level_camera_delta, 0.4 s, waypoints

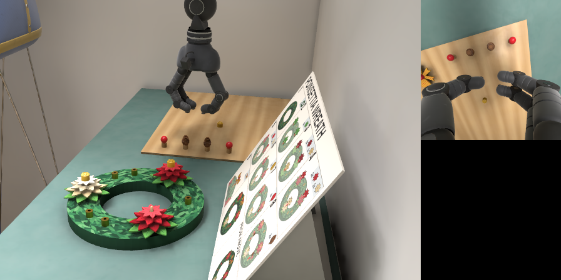R -21 390 1091, -1 100 0, -90 -1 44, 22, tips 0 -23 158, 15 21 160, -15 22 160. Base. Camera 476, 1 40 92, 100 -3 0

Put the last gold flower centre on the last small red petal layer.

R560524589500501499501t500500500i500500500m500499500 B500500500
